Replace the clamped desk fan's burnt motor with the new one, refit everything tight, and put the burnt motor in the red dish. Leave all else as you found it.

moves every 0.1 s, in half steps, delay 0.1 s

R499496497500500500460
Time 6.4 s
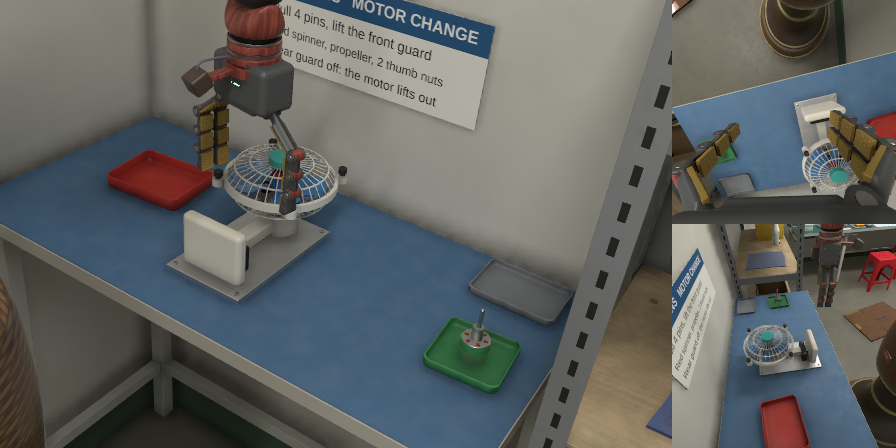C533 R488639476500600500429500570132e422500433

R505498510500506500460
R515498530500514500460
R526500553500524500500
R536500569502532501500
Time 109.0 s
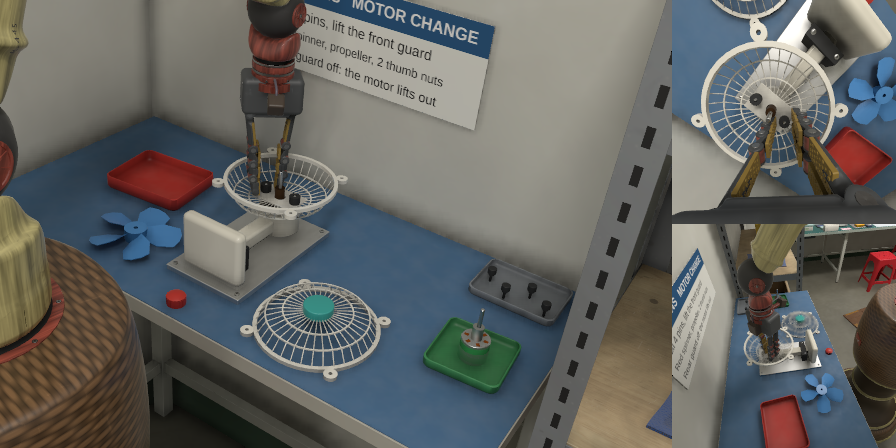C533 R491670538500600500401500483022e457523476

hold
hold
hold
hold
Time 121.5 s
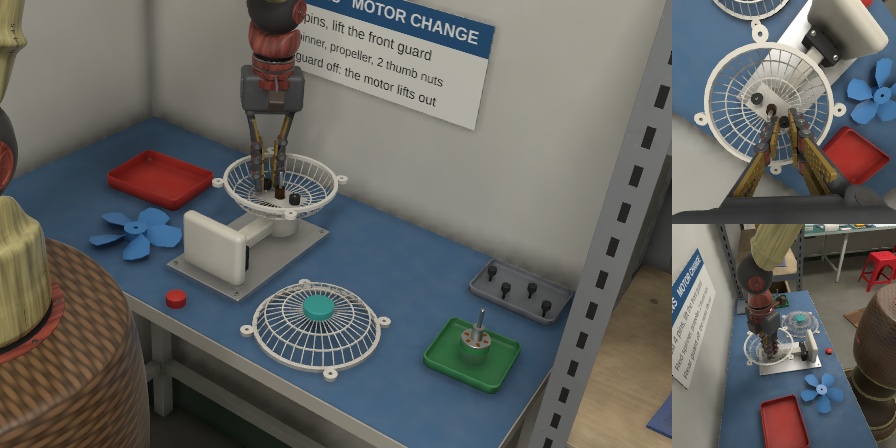C533 R491668538500600500402500481014e456522475

R501496498500406500500
R501496498500410500500
R499496496502442501500
hold
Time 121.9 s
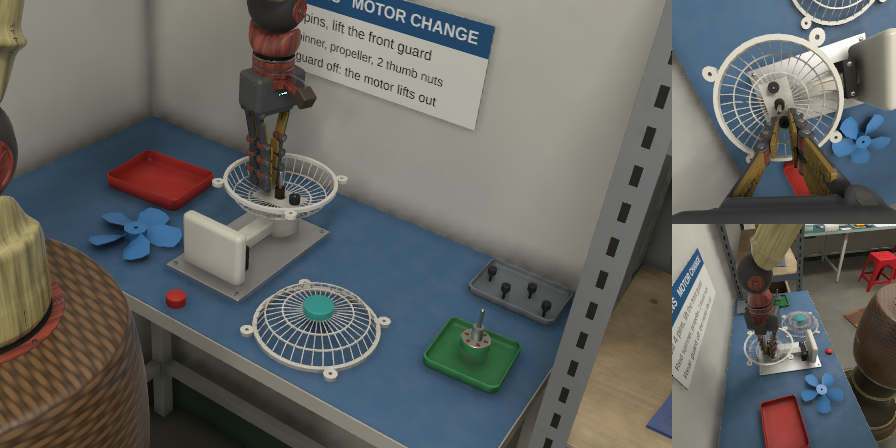C533 R491668538500600500431500427014e456522475

hold
R501496498
R501494498
R501476498
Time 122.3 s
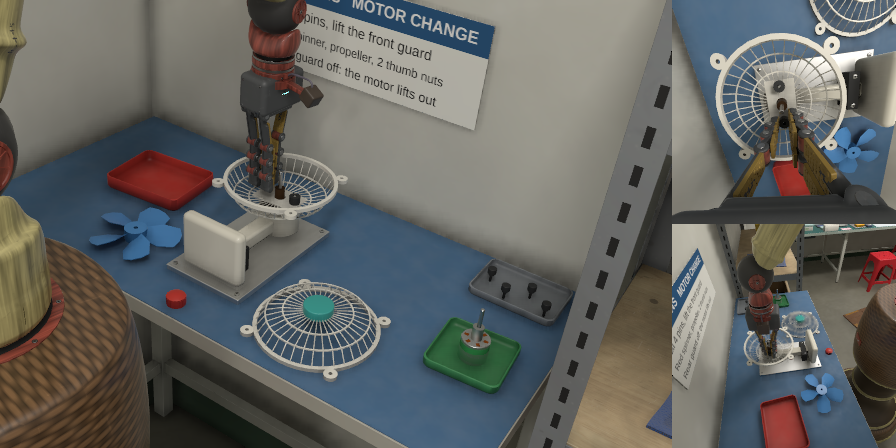C533 R491668538500600501438500421014e456522475

R499454496
R494438492
R485436482498498499500
R465456465
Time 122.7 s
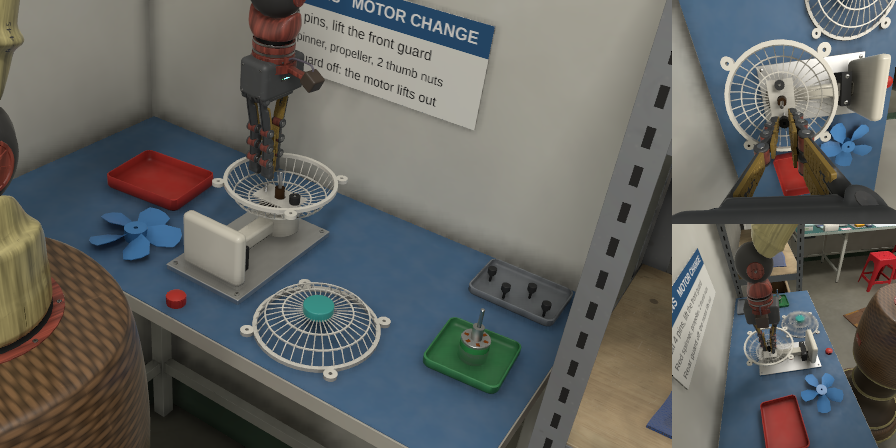C533 R491660537500600501438501422014e454517471

R445482443499496502500
R431498430
R427502424500496500500
R425504424498496499500
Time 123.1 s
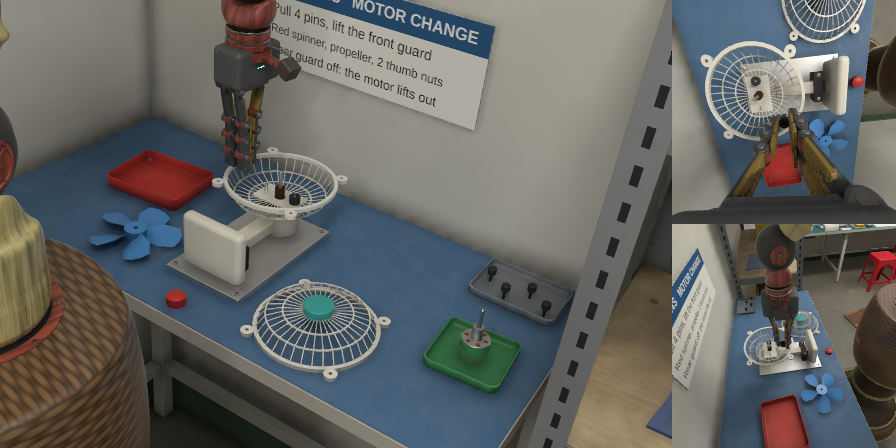C533 R480655527500600501440501420014e446510462

R423506423497496501500
R425506424499496502500
R425506422499494502500
R428504425
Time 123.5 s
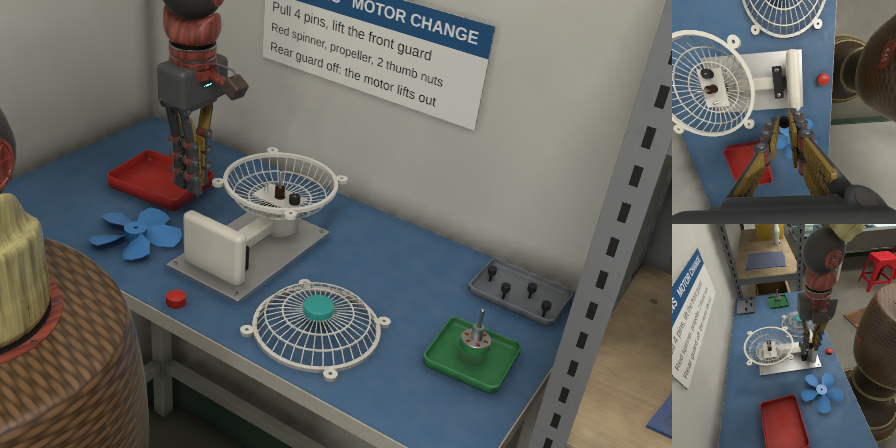C533 R464657511501600501442501418014e438505452

R433510431499496502500
R448528447
R467550466499498502500
R485572482
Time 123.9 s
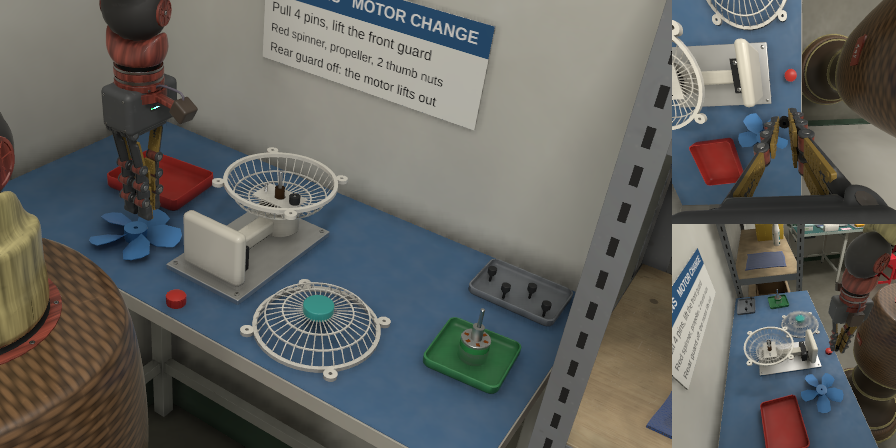C533 R450660497501600501445501417014e431503444

R494586492
R496586494
R498576495
R499554496
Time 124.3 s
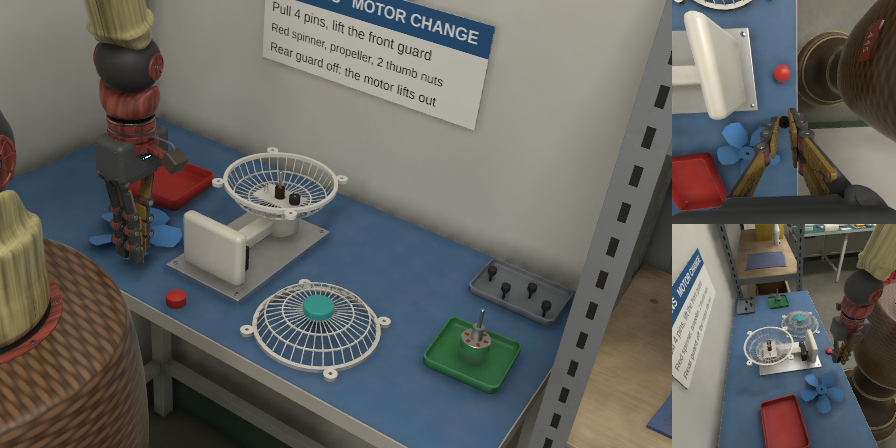C533 R447679495500600500445500416014e436512459

R499532497
R499512497
R501502498
hold
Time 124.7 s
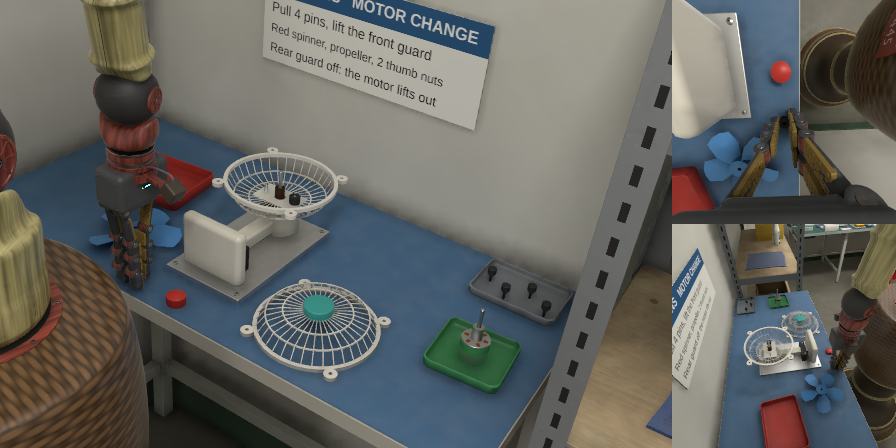C533 R447687494500600500445500416014e438518465

hold
R501496498500500500512
hold
hold
hold
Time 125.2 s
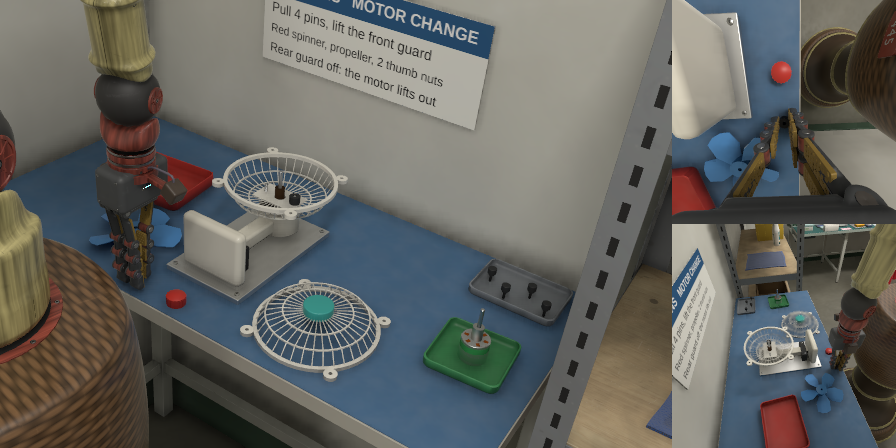C533 R447687494500600500445500416014e438518466

hold
hold
hold
hold
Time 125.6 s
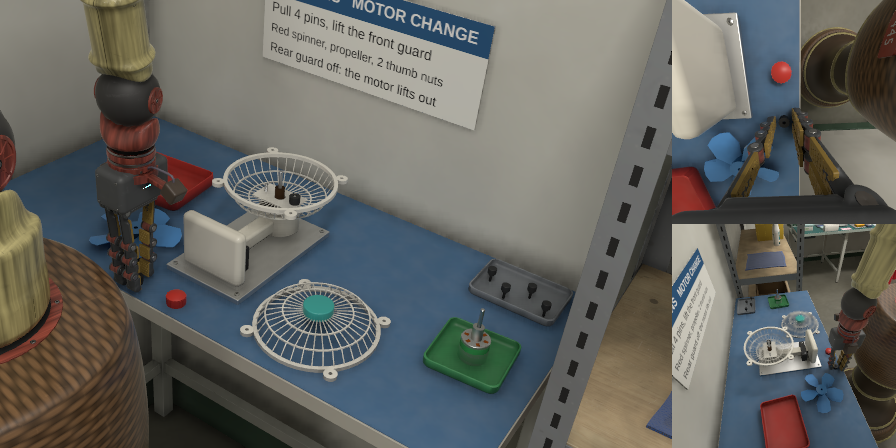C533 R447687494500600500445500416026e438518466

R499494497
R499476497
R501452498
R501422498
R501404496
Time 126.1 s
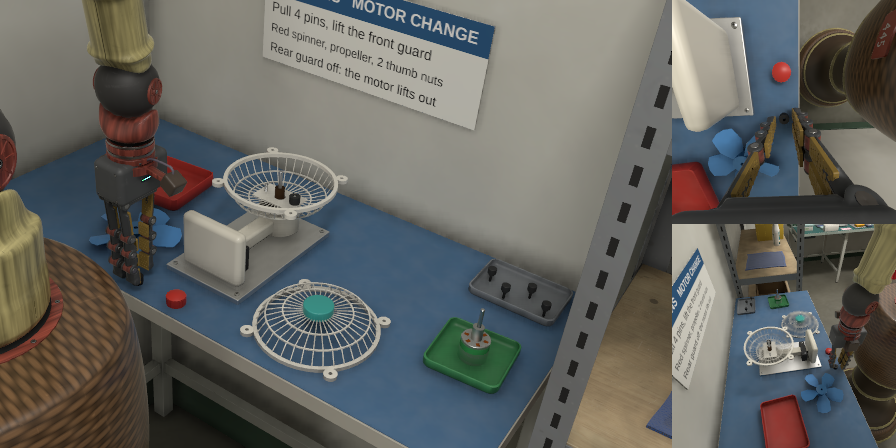C533 R447683495500600500445501416026e437515462

R506398502
R516408508
R542436525497498501500
R568466542497496501500
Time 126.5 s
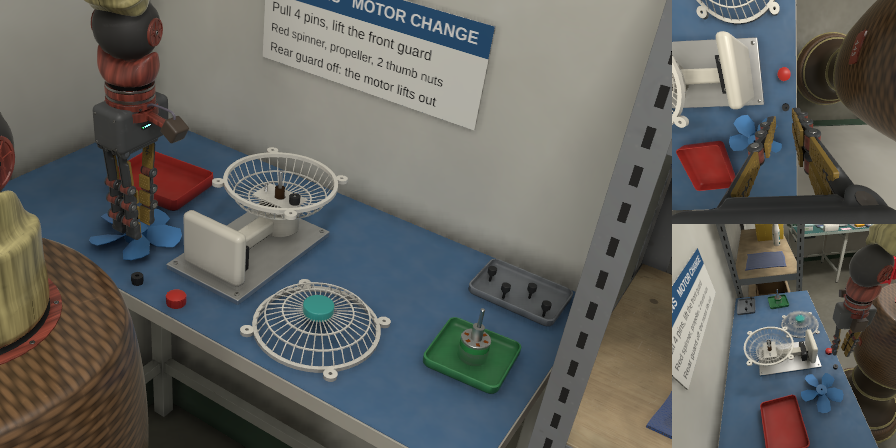C533 R449662495500600501445501416026e432503445

R585484554500496500500
R589488556500496500500
R589486554500496500500
R590486552501496498500
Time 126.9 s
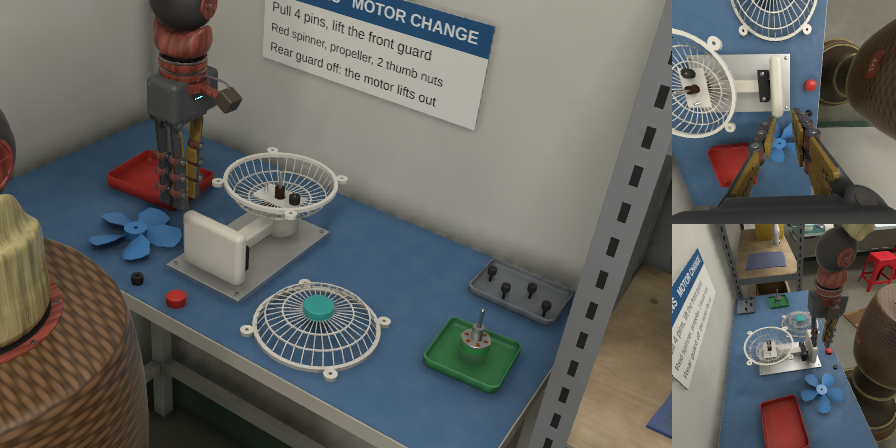C533 R465657506499600500448500415026e439504450

R589486554501496496500
R589488554501496498500
R589490556501496498500
R588496553501496498500
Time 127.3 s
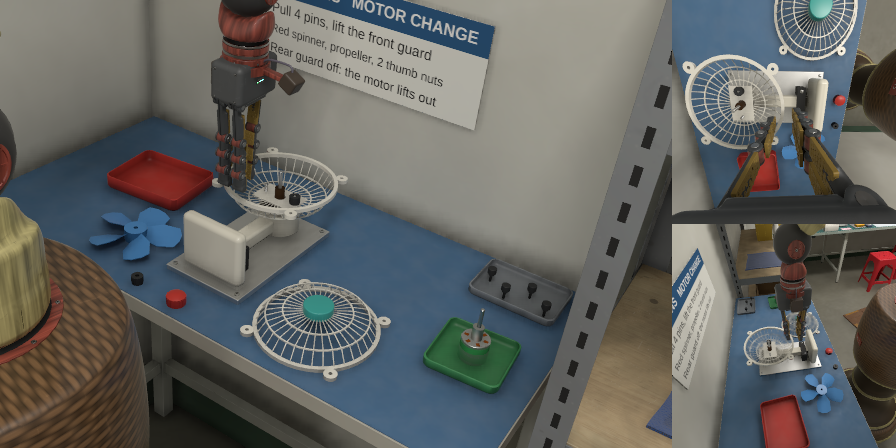C533 R485655518499600500450499413026e448509458

R577512547501496498500
R562530536
R536540519503498499500
R511540504
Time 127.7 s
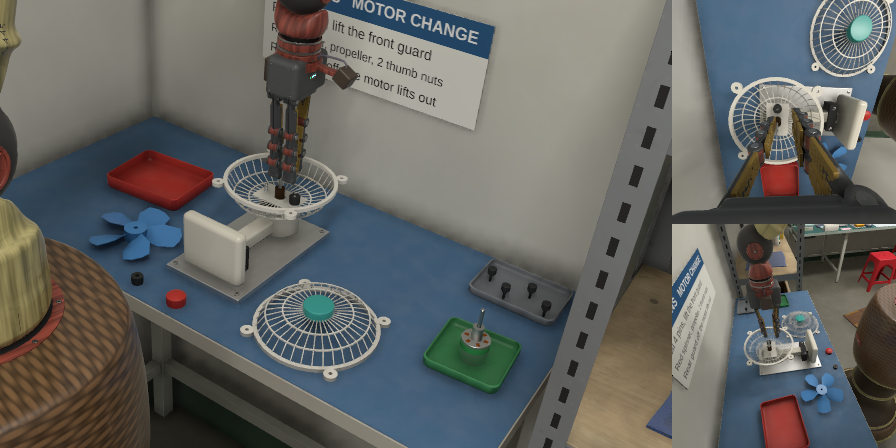C533 R501658529499600499452499412026e458516467

R499524497
hold
hold
R499498496
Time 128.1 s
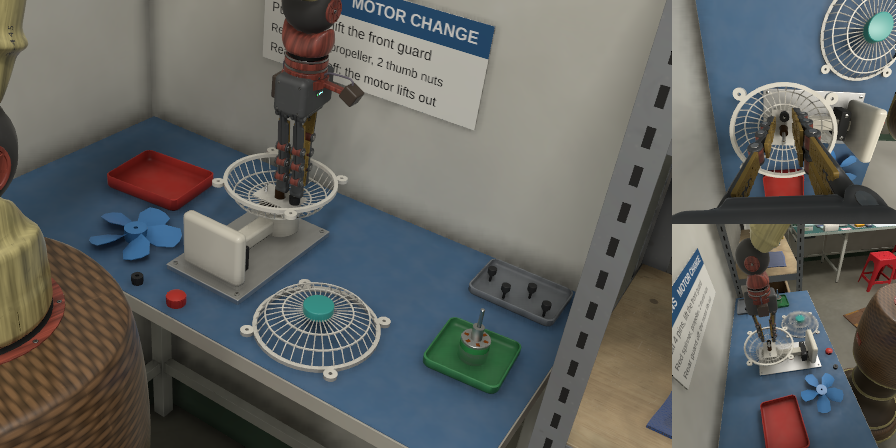C533 R503664530499600500453500412026e461520470

hold
hold
hold
hold
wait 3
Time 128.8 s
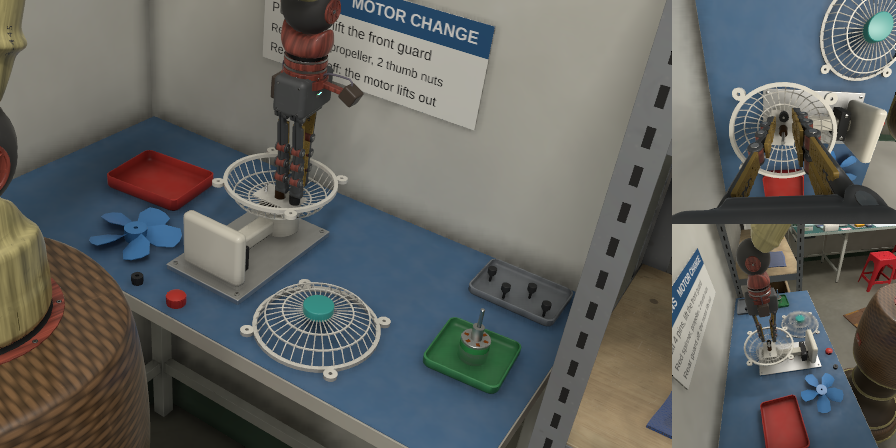C533 R503664530500600500453500412026e461520470

hold
R499510496
R501522496
R501524496
R501518498
